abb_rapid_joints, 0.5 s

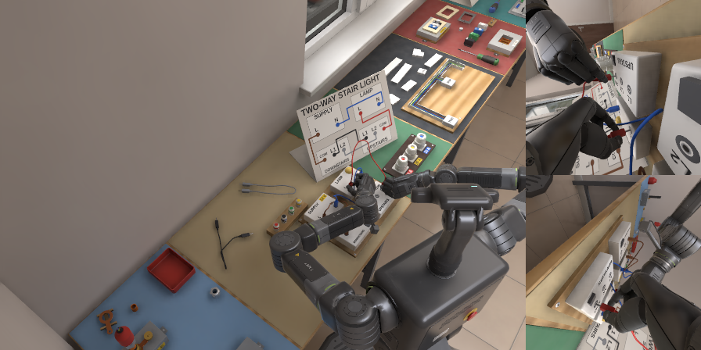R joints 31 85 -51 124 102 -14 -105, 432 -268 79, 84 6 -54, -13 99 -8, 2, tips 17 33 125, 17 56 126, 7 45 63, -10 43 56, -22 42 51. L joints 71 4 -93 96 5 -61 10, 497 -170 77, 84 9 -54, -12 99 -3, 1, tips 15 -34 124, 16 -55 125, 6 -45 62, -10 -43 56, -22 -41 51. Torso joints 274. Base. Camera -217 588 1379, 55 -30 -78, -51 -86 -3
T_ROB_R: MoveAbsJ [30.5,85.4,-51.1,124.1,102.2,-14.0,-105.3], vmax, fine, tool0;
T_ROB_R: g_MoveTo 1.9;
T_ROB_R: Set_thumb [17.2,33.3,124.9];
T_ROB_R: Set_index [16.9,55.6,125.8];
T_ROB_R: Set_middle [6.6,44.9,62.9];
T_ROB_R: Set_ring [-10.3,43.3,56.1];
T_ROB_R: Set_little [-21.6,41.8,51.3];
T_ROB_L: MoveAbsJ [71.1,3.5,-92.8,96.4,5.0,-60.7,9.9], vmax, fine, tool0;
T_ROB_L: g_MoveTo 1.3;
T_ROB_L: Set_thumb [15.0,-33.9,124.1];
T_ROB_L: Set_index [16.2,-55.3,124.9];
T_ROB_L: Set_middle [6.3,-45.1,62.5];
T_ROB_L: Set_ring [-10.4,-43.0,55.8];
T_ROB_L: Set_little [-21.8,-41.4,51.2];
Set_torso [274.3];
Set_base [0.0,0.0,0.0];

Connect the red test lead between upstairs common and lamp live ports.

T_ROB_R: MoveAbsJ [29.3,84.1,-51.6,122.7,103.1,-13.3,-107.9], vmax, fine, tool0;
T_ROB_R: g_MoveTo 0.0;
T_ROB_R: Set_thumb [18.6,47.6,120.8];
T_ROB_R: Set_index [18.6,41.9,120.9];
T_ROB_R: Set_middle [6.6,44.6,63.1];
T_ROB_R: Set_ring [-10.3,43.0,55.2];
T_ROB_R: Set_little [-21.6,41.6,50.7];
T_ROB_L: MoveAbsJ [69.7,3.3,-93.4,94.9,3.4,-59.5,10.4], vmax, fine, tool0;
T_ROB_L: g_MoveTo 0.0;
T_ROB_L: Set_thumb [16.9,-50.5,118.7];
T_ROB_L: Set_index [19.1,-38.9,118.1];
T_ROB_L: Set_ring [-10.6,-43.3,55.5];
T_ROB_L: Set_little [-21.1,-40.7,51.9];
